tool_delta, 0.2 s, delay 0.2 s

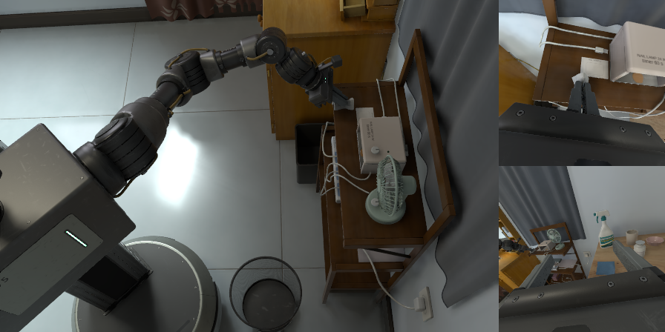R -251 916 -36, 94 9 33, 33 4 -94, 110. L 172 1160 775, 67 74 -6, -10 1 -99, 4. Camera 2006, -7 89 44, 100 8 0

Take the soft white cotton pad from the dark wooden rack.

R500500500 L497592495507521493496
